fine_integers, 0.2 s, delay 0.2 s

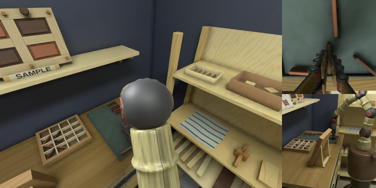R 316 -301 40, -1 1 -100, -32 -95 0, 7. Base. Camera 16 111 771, 39 -71 -59, -88 -48 0
31602,-30119,3997,-30952,5072,98,748,0,0,0

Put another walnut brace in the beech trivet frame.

31573,-30179,4676,-30952,5072,98,26,7,-6,-1
